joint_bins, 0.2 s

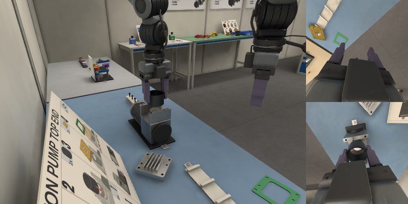R joints 85 4 -120 93 -60 -6 110, 393 3 174, 0 0 -100, 93 -38 0, 56. L joints 83 65 -114 130 -67 -21 74, 300 293 220, 0 0 -100, -97 -23 0, 72. Torso joints 655. Base. Camera 854 408 434, -67 -61 -42, -66 75 -3

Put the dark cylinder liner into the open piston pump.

126 131 126 129 130 125 126 125 128 128 128 128 128 128 128 195 128 128 128 128
